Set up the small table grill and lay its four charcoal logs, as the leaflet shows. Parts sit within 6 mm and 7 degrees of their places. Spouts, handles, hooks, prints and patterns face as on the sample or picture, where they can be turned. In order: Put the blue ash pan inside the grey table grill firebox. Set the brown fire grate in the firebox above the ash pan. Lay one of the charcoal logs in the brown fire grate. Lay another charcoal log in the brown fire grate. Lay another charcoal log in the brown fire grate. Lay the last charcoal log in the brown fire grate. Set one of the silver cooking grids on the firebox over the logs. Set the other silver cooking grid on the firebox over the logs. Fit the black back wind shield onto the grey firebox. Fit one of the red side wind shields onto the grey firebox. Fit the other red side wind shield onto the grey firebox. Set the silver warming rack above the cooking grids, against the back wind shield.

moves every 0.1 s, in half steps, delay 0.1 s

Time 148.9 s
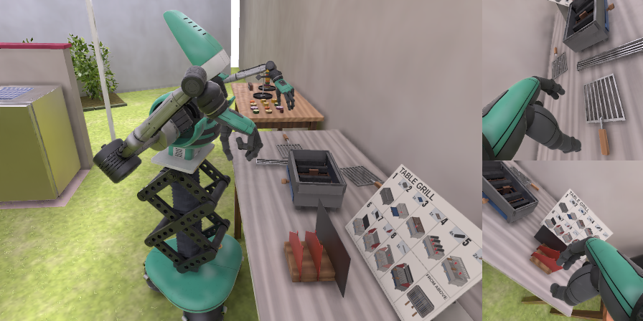C528 R498585426500600500598500518032t515523624i524571626m506571625r490541566l479540560e417594433 L561618651519598506451504587084t515503625i524404625m506404626r490459566l478461560e465597681

L525478509521514501500e537456502
L528478504520516500500e543460500
L529484495520516503500e546464497
L531484488517518502500e549468495
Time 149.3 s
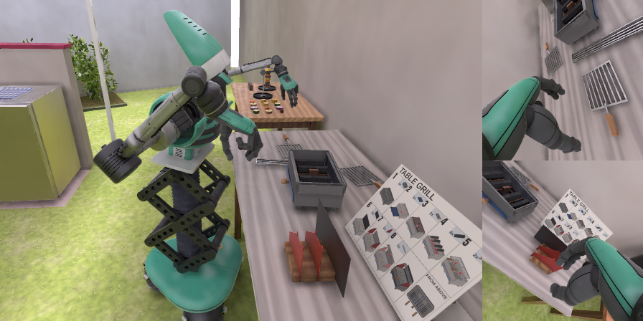C528 R498585426500600500598500518032t515523624i524571626m506571625r490541566l479540560e417594433 L566613654520596520460489591084t515503625i524404625m506404626r490459566l478461560e472587682

L532494483512520503500e551480494
L533498477508520504500e552492492
L532504476505520504500e551496491
L530512474504520505500e547502489
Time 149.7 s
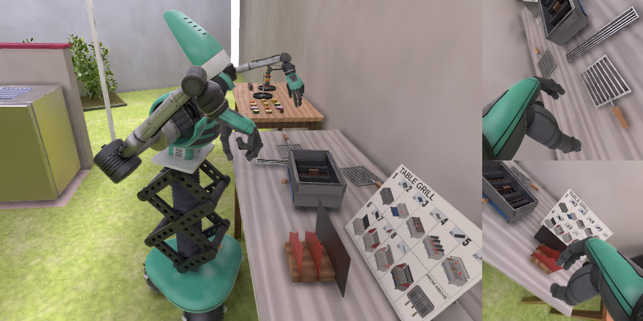C528 R498584426500600500598500518032t515523624i524571626m506571625r490541566l479540560e417593433 L573611650521594527474479594084t515503625i524404625m506404626r490459566l478461560e483582681

L528518474501518504500e544510489
L524526476496518505500e541522488
L523530480494516505500e537526489
L519534485492514506500e533528490
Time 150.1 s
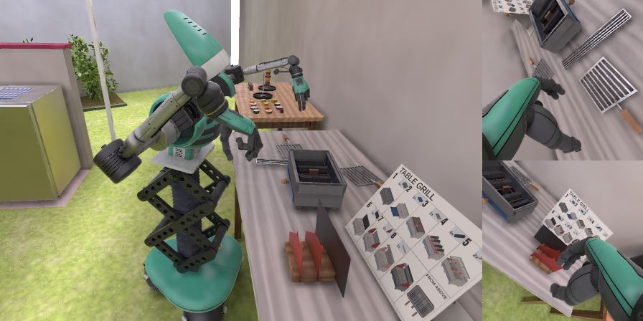C528 R498585426500600500598500518032t515523624i524571626m506571625r490541566l479540560e417594433 L579615645521595524489478597084t515503625i524404625m506404626r490459566l478461560e493585678

L514540492491512507500e524528492
L508544497488508507500
L502546503486506508500
L499548511486504508500
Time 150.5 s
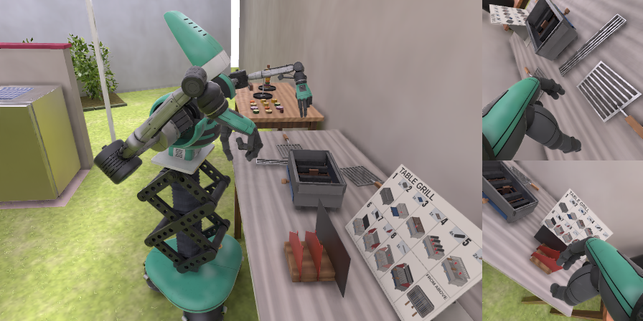C528 R498585426500600500598500518032t515523624i524571626m506571625r490541566l479540560e417594433 L582623642517597515498485599084t515503625i524404625m506404626r490459566l478461560e499590677

L493552518486502508500e494502499
L490550523488498507500e490494503
L485550527488496507500e486486505
L482548532488496507500
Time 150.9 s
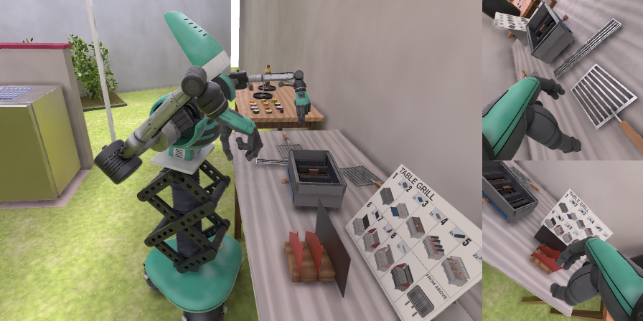C528 R498585426500600500598500518032t515523624i524571626m506571625r490541566l479540560e417594433 L581634645511599505500495600084t515503625i524404625m506404626r490459566l478461560e498590677

L477546533489496509500e486588498
L476544534491494507500e485624494
Re502502499 L472546539491492507500e476546506
R502500499501502502500 L462554542485490509500
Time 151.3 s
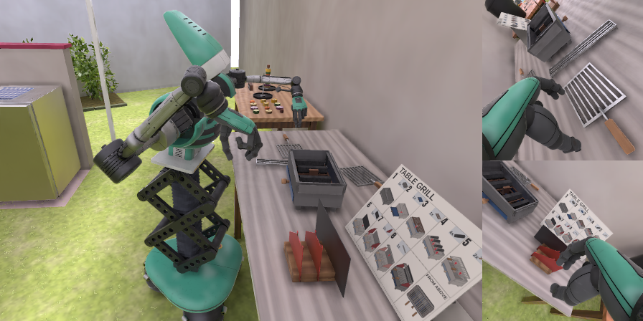C528 R498584426500600500598500518032t515523624i524571626m506571625r490541566l479540560e418594433 L578642651508600500498500600084t515503625i524404625m506404626r490459566l478461560e495590678

L456564541482490509500e472530509
L451594538480492513500
L459586532481492512500
L467574526486494511500e485528504
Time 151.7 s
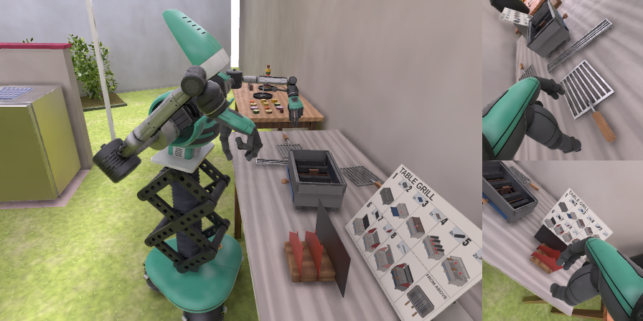C528 R497584426500600500598500518032t515523624i524571626m506571625r490541566l479540560e417593433 L573645658506600497493503600084t515503625i524404625m506404626r490459566l478461560e491591679

L477544516492496506500
L487514510497498502500e495494504
L495500504
hold
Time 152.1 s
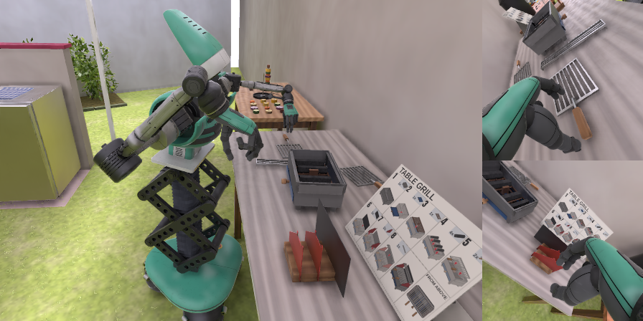C528 R498585426500600500598500518032t515523624i524571626m506571625r490541566l479540560e417593433 L568655662501599490489510599084t515503625i524404625m506404626r490459566l478461560e489594680

hold
hold
hold
L500498500
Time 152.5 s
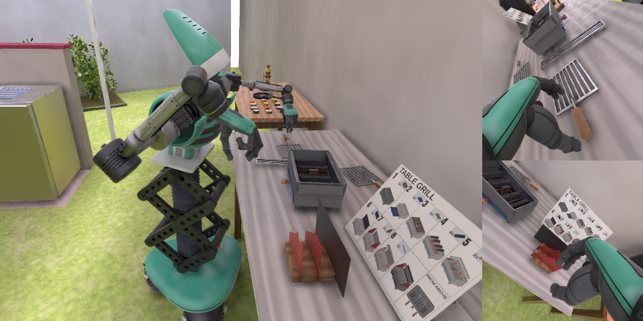C528 R498585426500600500598500518032t515523624i524571626m506571625r490541566l479540560e417593433 L568655662501599490489510599084t515503625i524404625m506404626r490459566l478461560e489594680

L500496500
hold
hold
hold
L500508500
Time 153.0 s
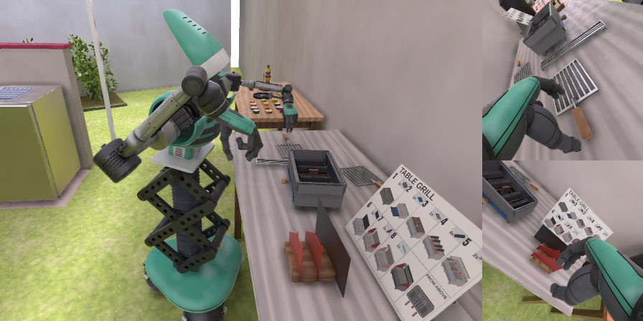C528 R498585426500600500598500518032t515523624i524571626m506571625r490541566l479540560e417593433 L568655662501599490489510599084t515503625i524404625m506404626r490459566l478461560e489594680

L500520500
L499532498501498502500
L499540498
L499540498
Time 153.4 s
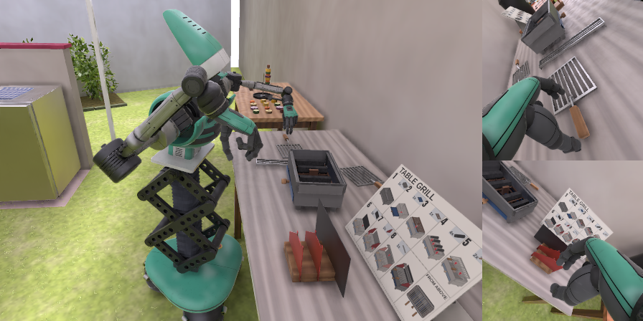C528 R498585426500600500598500518032t515523624i524571626m506571625r490541566l479540560e417593433 L568659662501600490488510599084t515503625i524404625m506404626r490459566l478461560e490593679

L500534500
L500526500
L500520500
L499514498
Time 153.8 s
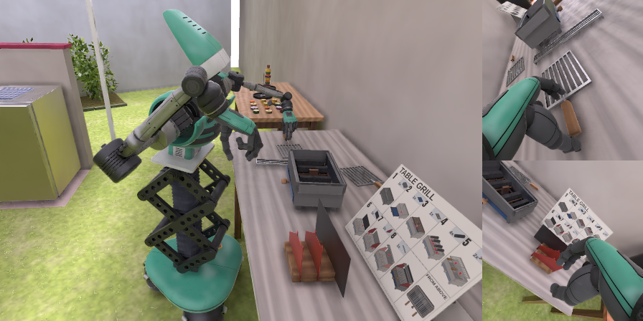C528 R498585426500600500598500518032t515523624i524571626m506571625r490541566l479540560e417593433 L568666662500600490488510599084t515503625i524404625m506404626r490459566l478461560e492593679

L500510500
hold
hold
hold
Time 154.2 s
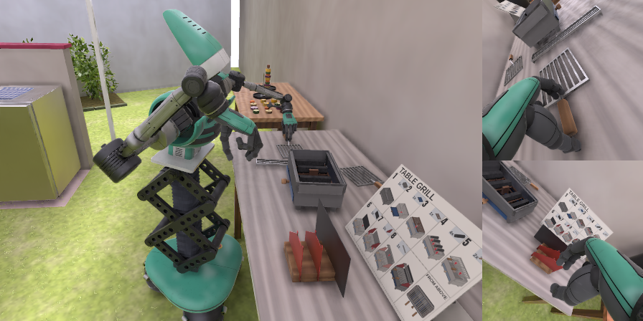C528 R498585426500600500598500518032t515523624i524571626m506571625r490541566l479540560e417593433 L568668662500600490488510599084t515503625i524403625m506404626r490459566l478461560e493593678

hold
L498500501
L497502500
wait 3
Lt500496500i500505500m500504500
hold
Li500505500m500504500
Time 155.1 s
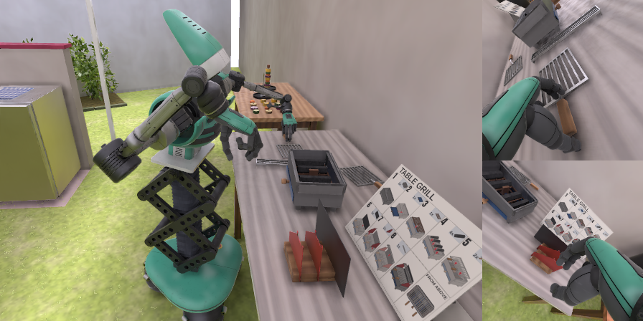C528 R498585426500600500598500518032t515523624i524571626m506571625r490541566l479540560e417593433 L568669662501600490488510599083t515502625i524404625m506404626r490459566l478461560e493593679

Lt500497500i500505500m500505500
Lt500497500i500505500
Lt500496500i500505500m500505500
Lt500502500i500506500m500505500
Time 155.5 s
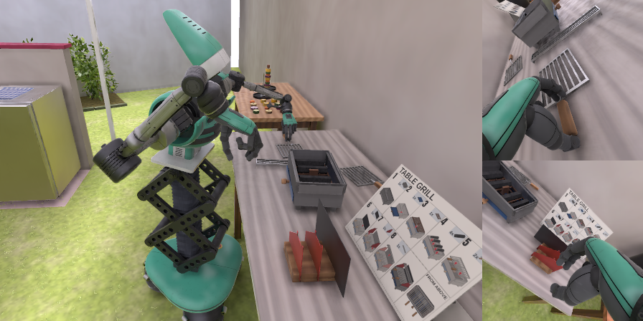C528 R498585426500600500598500518032t515523624i524571626m506571625r490541566l479540560e417593433 L568669662500600490488510599073t515498625i524411625m506410626r490459566l478461560e493593679

Li499506500m500505500
Li499505500m500505500
Li500505500m500505500
Lt500501500i500505500m501505500
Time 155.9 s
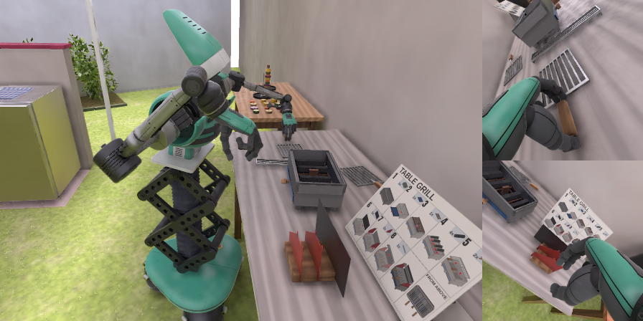C528 R498585426500600500598500518032t515523624i524571626m506571625r490541566l479540560e417593433 L568669662500600490488510599069t515500625i524417625m506415626r490459566l478461560e493593679

Li500505500m501505500
Li500505500m500506500
Li500505500m500506500
Lt501500500i500505500m500506499
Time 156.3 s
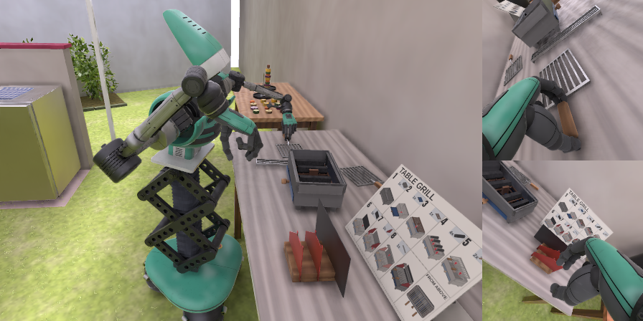C528 R498585426500600500598500518032t515523624i524571626m506571625r490541566l479540560e417593433 L568669662500600490488510599066t515502624i524422625m506421626r490459566l478461560e493593679

Li499500500m500503499
Lt501483501i499506499m500506498r500500499l501500499
Lt501466499i498513497m500512496r500500497l501500497
Lt502454496i498519496m500518494
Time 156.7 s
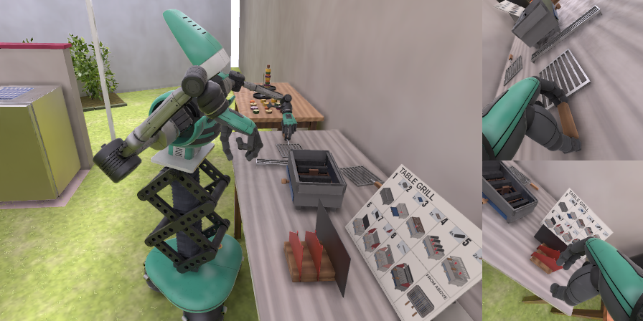C528 R498585426500600500598500518032t515523624i524571626m506571625r490541566l479540560e417593433 L568669662500600490488510599063t515502624i524424625m506424625r490459565l479461559e493593679

Lt502457495i498519495m500519493r500500497l501500497
L500498500t502457495i498521495m499520493r500500497l501500497
hold
L500492500r500500497l500500498
L500486500r500499497l500500498
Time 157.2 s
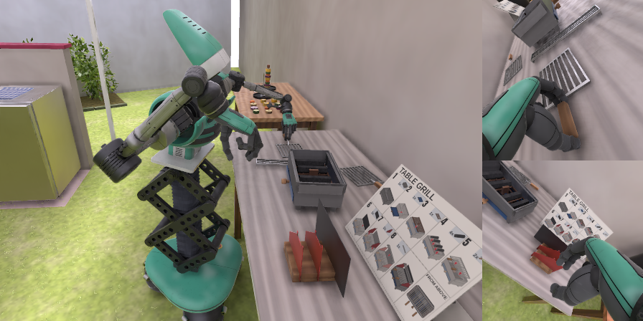C528 R498585426500600500598500518032t515523624i524571626m506571625r490541566l479540560e417593433 L568669662500600491488509599061t515500625i524425625m506424625r490460561l479461555e493593679

L500480500
L499472498r500499498l500499498
L499466498
L499460498
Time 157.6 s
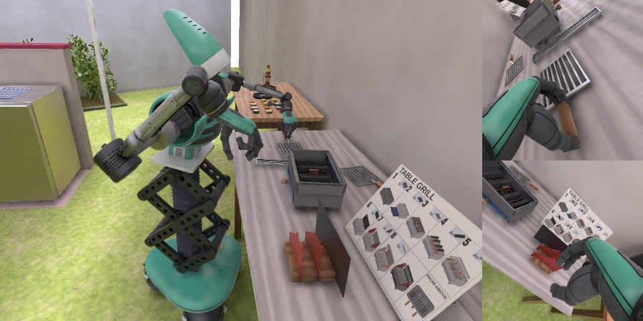C528 R498585426500600500598500518032t515523624i524571626m506571625r490541566l479540560e417593433 L568665662500600492488508599061t514500625i524425625m506424625r490459558l479461553e491593679

L500462500r500499499l500499499
L500468500
L497476500
L499480498r499499499l500499499
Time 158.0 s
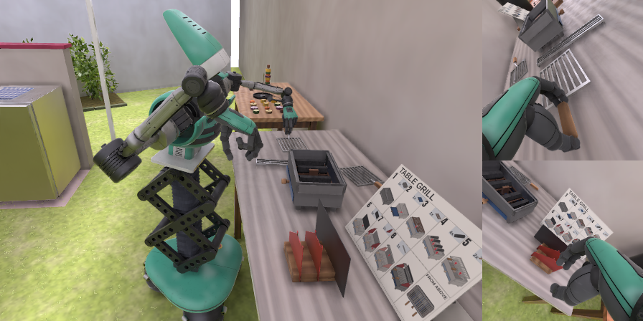C528 R498585426500600500598500518032t515523624i524571626m506571625r490541566l479540560e417593433 L568659662500600492488508599061t514500625i524425625m506424625r490458557l478459552e489593680

hold
hold
L500496500496500498500
hold
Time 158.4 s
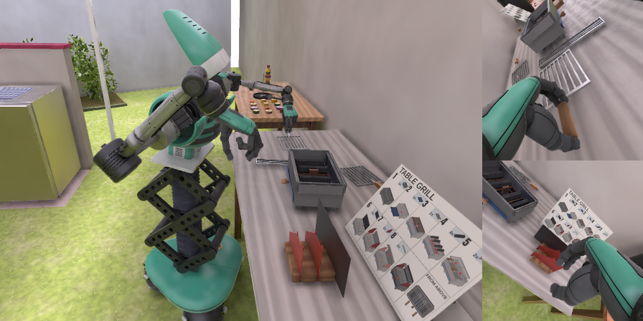C528 R498585426500600500598500518032t515523624i524571626m506571625r490541566l479540560e417593433 L568656662500600492488508599061t514500625i524425625m506424625r490457556l478458551e488593680

hold
L499496498496500501500 B500499502
B500498507
B499496514
